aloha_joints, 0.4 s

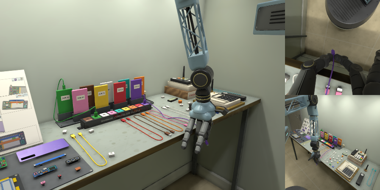R joints -50 73 -10 120 -13 -9 -75, 408 239 786, 5 -14 -99, -69 71 -13, 1, tips 0 -10 176, 30 126 156, 0 14 179, -30 126 155. Torso joints 769. Base. Camera -398 589 1231, 95 -9 -29, -9 -100 0
[-0.877, 1.277, -0.172, 2.089, -0.220, -0.153, -1.304, 0.01, 0.000, -0.010, 0.176, 0.030, 0.126, 0.156, 0.000, 0.014, 0.179, -0.030, 0.126, 0.155, 0.769, 0.000, 0.000, 0.000]

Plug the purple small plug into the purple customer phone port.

[-0.879, 1.109, -0.180, 2.217, -0.246, -0.114, -1.305, 0.00, 0.000, -0.007, 0.173, 0.030, 0.126, 0.156, 0.000, 0.005, 0.176, -0.030, 0.127, 0.155, 0.769, 0.000, 0.000, 0.000]
